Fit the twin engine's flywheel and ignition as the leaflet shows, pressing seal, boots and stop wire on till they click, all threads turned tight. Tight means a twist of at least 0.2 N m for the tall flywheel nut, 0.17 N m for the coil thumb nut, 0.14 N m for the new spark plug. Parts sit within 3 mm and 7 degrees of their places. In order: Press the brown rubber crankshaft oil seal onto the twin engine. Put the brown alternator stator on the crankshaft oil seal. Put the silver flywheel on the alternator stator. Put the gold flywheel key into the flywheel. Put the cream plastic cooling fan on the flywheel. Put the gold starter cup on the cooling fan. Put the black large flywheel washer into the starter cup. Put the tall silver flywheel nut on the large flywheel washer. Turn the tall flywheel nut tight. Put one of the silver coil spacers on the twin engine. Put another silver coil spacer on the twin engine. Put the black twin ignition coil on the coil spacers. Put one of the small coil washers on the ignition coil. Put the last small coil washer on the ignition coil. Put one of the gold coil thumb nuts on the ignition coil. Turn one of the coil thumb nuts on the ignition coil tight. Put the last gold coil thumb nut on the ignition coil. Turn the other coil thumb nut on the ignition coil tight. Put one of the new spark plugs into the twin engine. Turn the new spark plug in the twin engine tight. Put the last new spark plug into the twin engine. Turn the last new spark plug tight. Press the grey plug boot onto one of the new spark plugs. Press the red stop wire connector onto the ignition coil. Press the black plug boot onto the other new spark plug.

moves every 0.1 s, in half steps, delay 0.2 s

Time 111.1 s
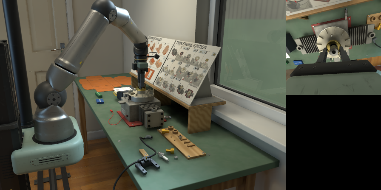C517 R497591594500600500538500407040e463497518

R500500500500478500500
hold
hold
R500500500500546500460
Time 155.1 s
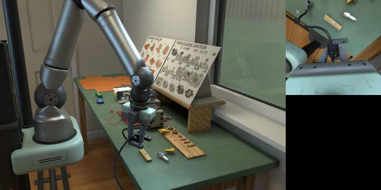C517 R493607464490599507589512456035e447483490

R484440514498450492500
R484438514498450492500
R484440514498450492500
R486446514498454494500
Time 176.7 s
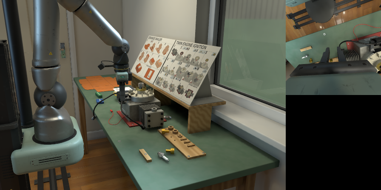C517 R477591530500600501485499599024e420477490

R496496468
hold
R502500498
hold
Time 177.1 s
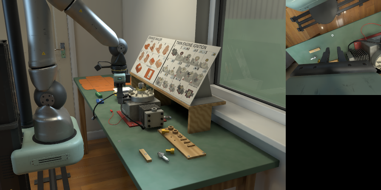C517 R476590519501600501489500599024e411477487

hold
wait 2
R500500498 B500501500
R502500496 B500502500
R502500494 B500503500
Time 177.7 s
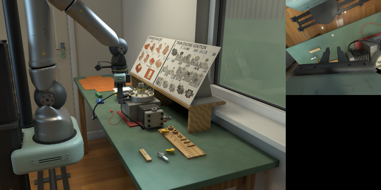C517 R476590519501600500489500599024e411477487

R504500492 B500504500
R504500490 B500505500
R504500490 B500507500
R504500486 B500508500
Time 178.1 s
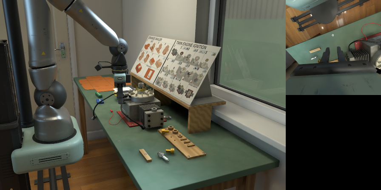C517 R476590519501600500489500599024e410477488

R506500484 B500508500
R508500482 B500509500
R508500482 B499510500
R508500480 B499512500
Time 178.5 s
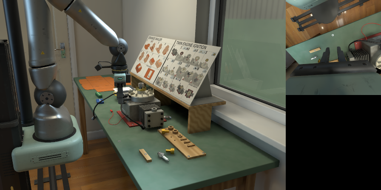C517 R476590519501600500489500599024e409477491

R508500476 B500512500
R510500478 B500513500
R508500474 B500513500
R510500474 B500514500
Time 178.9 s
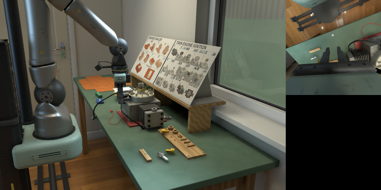C517 R476590519500600500489500599024e408477495

R510500474 B500515500
R510500472 B499516501
R512500472 B499516501
R512500470 B500516500
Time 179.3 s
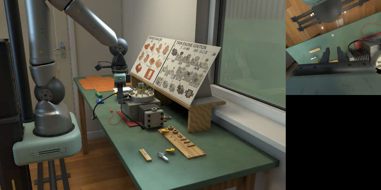C517 R476590519500600500489500599024e406477501

R512500470 B500516500
R510500470 B500516500
R512500468 B500517500
R514500468 B500517500
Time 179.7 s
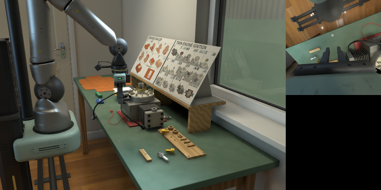C517 R476590519501600500489500599024e405477507

R512500470 B499517500
R512500470 B499517500
R510500468 B500516500
R512502470 B500516500
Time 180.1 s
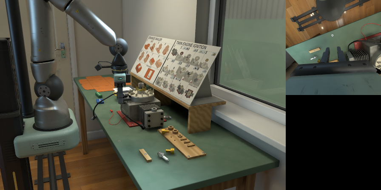C517 R476590519500600500489500599024e404476513

R512500470 B500516500
R512500472 B500516500
R510500472 B500515500
R510500472 B499515500
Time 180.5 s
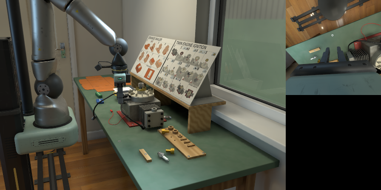C517 R476590519501600500489500599024e404477520

R510500474 B499514500
R508500476 B500514500
R510500476 B500513500
R508500478 B500512500
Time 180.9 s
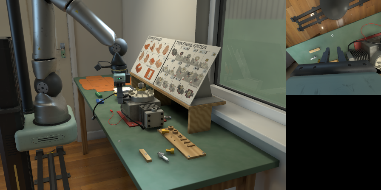C517 R476590519501600500489500599024e404477525

R508500480 B500511500
R508500482 B500510500
R506500484 B500509501
R506500484 B500508501
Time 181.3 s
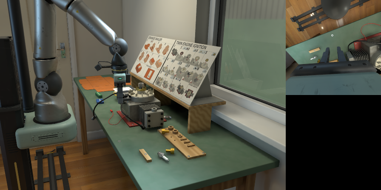C517 R476590520501600500489500599024e404477529

R504500486 B500508500
R504500488 B500507500
R504500492 B500505500
R504500492 B500504500
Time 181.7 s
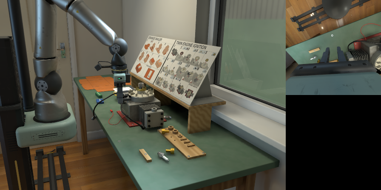C517 R476590520500600500489500599024e404477532

R502500494
R502500498 B500502500
hold
R500500500
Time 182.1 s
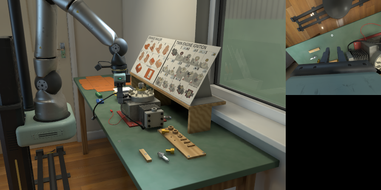C517 R476590520501600500489500599024e404477534

hold
hold
hold
R498524498500500504500
R496554496500500508500
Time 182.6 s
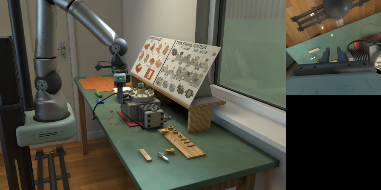C517 R476590520501600500489500599024e405477534

R496580494498500512500
R492598492498500514500
R490606492498500514500
R490600494498500512500
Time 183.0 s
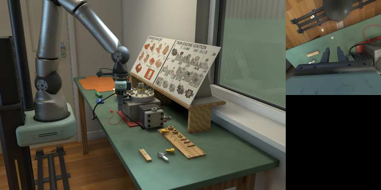C517 R475601519495600500489500599024e415479532

R492578496
R494556498500500502500
R496528500
hold
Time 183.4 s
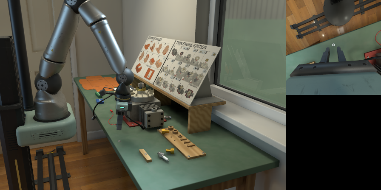C517 R473622518486599498489500599024e436486529

hold
hold
R496524500
R492548500
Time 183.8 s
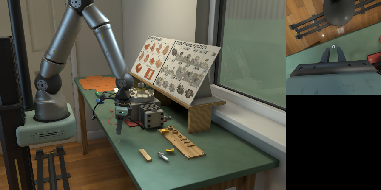C517 R473626518486599499489500599024e439488529

R494550498
R494538498
R496522500
hold
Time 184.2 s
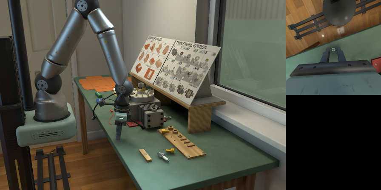C517 R472633518486599499489500599024e445492528

hold
R500500500500500500496
hold
R500500500500500500496
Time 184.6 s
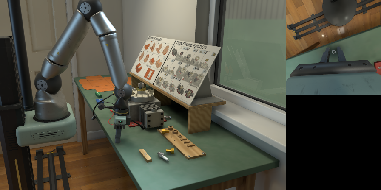C517 R471636517486599498489500599024e448493527

hold
R500500500500500500496
hold
R500500500500500500497
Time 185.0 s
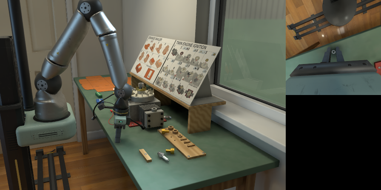C517 R471636518486599498489500599016e448493527

hold
R500500500500500500497
R500500500500500500497
R502500500500500500497
R502500500500500500497
R500500500500500500497
R500486502
R504462502
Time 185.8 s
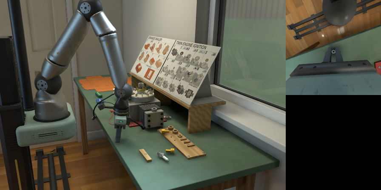C517 R471636517486599498489500599012e448494527

R506442512500496500500
R506430530500490500500
R504422552500482500500
R500416568500474500500
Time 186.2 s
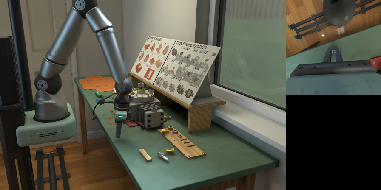C517 R472629519486599498488500599012e441489529

R500414578500470500500
R500414582500468500500
R500420584500468502500
R500430590500468502500
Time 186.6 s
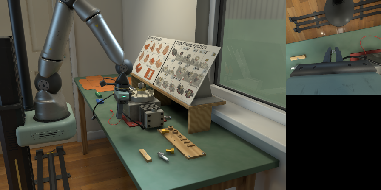C517 R472610533487599496470500595012e423481535

R502450600500468502500
R504474608502470500500
R508490614502470500500
R506496618500468500500
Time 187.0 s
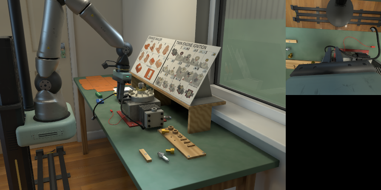C517 R472595553488599492448501585012e412478539

R506500620500468500500
R506504616502472502500
R504516588502478500500
R502534546500488500500
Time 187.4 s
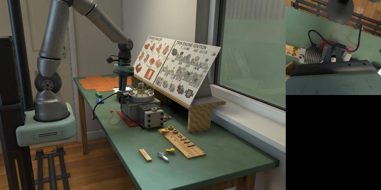C517 R473594579491599489429501570012e418480546

R500534514
R502518502502500500500
hold
hold
